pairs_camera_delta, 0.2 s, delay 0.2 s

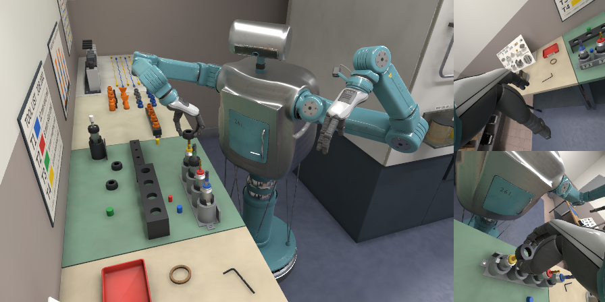R -134 -64 1152, -4 85 52, 100 1 7, 34, tips 15 22 124, 24 71 125, 6 71 125. L 280 -32 881, -4 85 52, 65 -38 66, 96, tips 15 12 123, 21 -106 124, 4 -106 125. Base. Camera 1604, 4 -85 -52

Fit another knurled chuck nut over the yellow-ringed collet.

R: position x=-1 y=+34 z=+20 rotation rx=+0.0 ry=+0.1 rz=+0.0 grip=-15 thumb thumb_x=+2 thumb_y=+18 thumb_z=-4 index index_x=-2 index_y=-10 index_z=-3 middle middle_x=+0 middle_y=-7 middle_z=-2 | L: position x=+0 y=+0 z=+0 | base forward=+0 left=+0 turn_left=+0.0
